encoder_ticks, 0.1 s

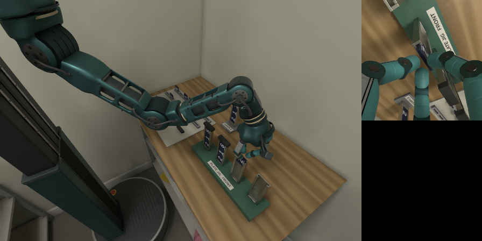R joints 38 47 74 -11 -85 -165, 520 -367 1054, -3 3 -100, -56 83 4, 10, tips 0 -11 152, 15 8 153, -9 5 152. Torso joints 753. Base. Camera 191 -587 1551, 29 66 -69, 89 -45 -5
2476,2584,2895,1918,1075,171,10,0,-11,152,15,8,153,-9,5,152,753,0,0,2048

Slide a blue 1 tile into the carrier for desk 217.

2476,2598,2905,1918,1051,166,31,0,-23,152,22,13,153,-21,12,152,753,0,0,2048
